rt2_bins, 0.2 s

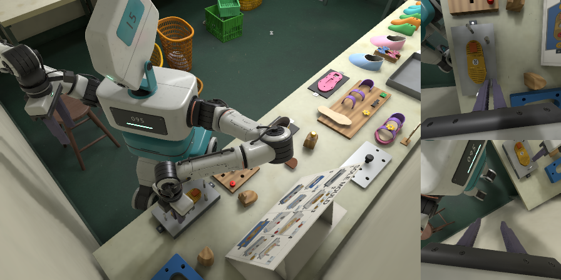R 300 -150 309, 0 0 -100, 94 35 0, 57. L 377 215 70, 0 0 -100, 44 90 0, 11. Base. Camera 717 455 954, -60 -20 -77, -28 96 -4

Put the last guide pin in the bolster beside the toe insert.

0 128 128 128 128 128 128 140 128 128 124 128 128 128 255 128 128 128
